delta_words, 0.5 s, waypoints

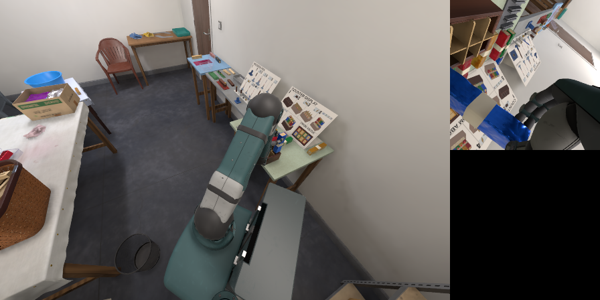R 322 631 630, 93 9 35, -35 0 94, 25, tips 16 25 124, 24 65 125, 7 65 125. Base. Head -64 50. Camera 855, 0 77 64, 100 0 0

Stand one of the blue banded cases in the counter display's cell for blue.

R left 2 down 20 away 2 tipleft 1 close 15t501516496i499491497m500493497 B500500500
